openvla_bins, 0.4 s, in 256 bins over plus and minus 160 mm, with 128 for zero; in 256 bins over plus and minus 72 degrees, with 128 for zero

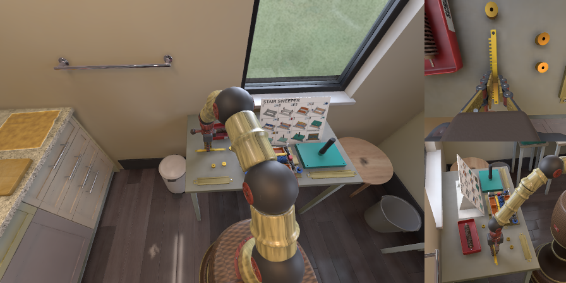R -26 43 1119, 0 60 80, 7 80 -60, 11. Base. Camera 950, 0 -60 -80

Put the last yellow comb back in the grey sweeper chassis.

157 111 79 128 128 128 13 128 128 128
